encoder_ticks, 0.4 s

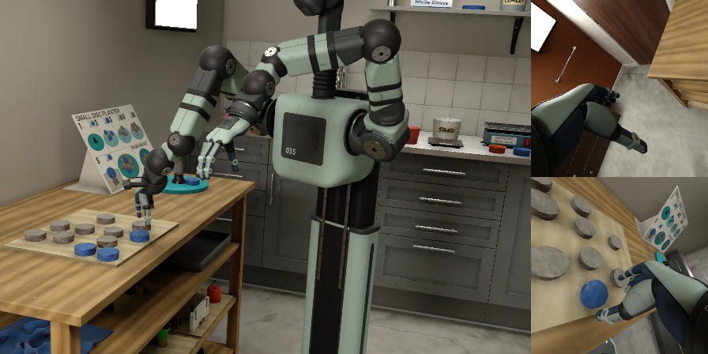R joints 128 -13 3 104 34 -38 103, 443 -275 67, -1 -1 -100, -33 -95 1, 44, tips 13 0 105, 12 78 106, 5 36 63, -8 34 55. L joints 146 17 54 107 56 -9 -3, 516 86 278, 0 0 -100, -100 0 0, 81, tips 13 10 103, 18 -89 104, 3 -89 105, -11 -90 102. Torso joints 723. Base. Camera 1334 951 549, -73 -65 -23, -68 73 6
3500,1898,2082,3231,2435,1613,3215,44,13,0,105,12,78,106,5,36,63,-8,34,55,3707,2246,2663,3266,2690,1948,2009,81,13,10,103,18,-89,104,3,-89,105,-11,-90,102,723,0,0,2048

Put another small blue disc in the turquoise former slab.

3482,1910,2101,3233,2469,1683,3146,44,13,0,105,13,78,106,5,36,63,-8,34,55,3707,2246,2663,3267,2690,1949,2008,81,13,10,103,18,-89,104,3,-89,105,-11,-90,102,723,0,0,2048
